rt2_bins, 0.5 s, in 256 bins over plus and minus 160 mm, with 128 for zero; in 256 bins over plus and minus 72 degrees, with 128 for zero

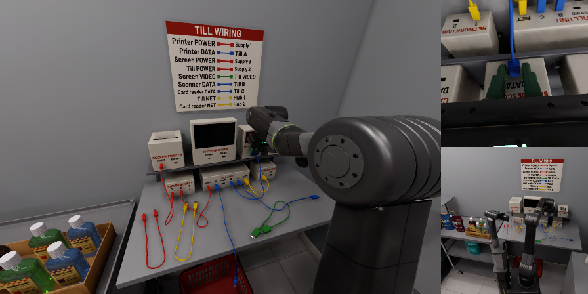R 335 545 1116, 12 49 -87, -97 25 0, 22. Base. Head 60 24. Camera -123 82 1426, 46 79 -41, 86 -51 0

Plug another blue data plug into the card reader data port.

0 127 115 137 129 128 126 193 128 128 128 128 128
